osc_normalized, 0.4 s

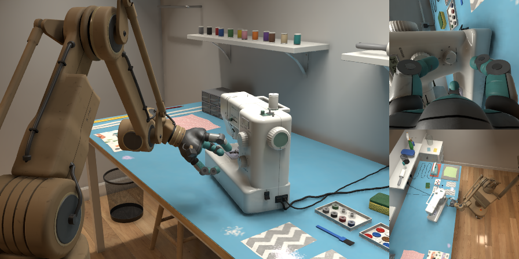R 636 -178 165, 19 -87 -46, 33 50 -80, 62, tips 0 -41 119, 36 21 119, -36 21 119. Camera -442 -365 600, 93 22 -31, 23 -97 -2

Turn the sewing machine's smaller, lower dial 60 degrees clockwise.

[0.056, -0.233, -0.128, 0.000, 0.000, 0.000, 0.21, 0.000, 0.019, -0.003, -0.020, -0.013, -0.003, 0.020, -0.013, -0.003]
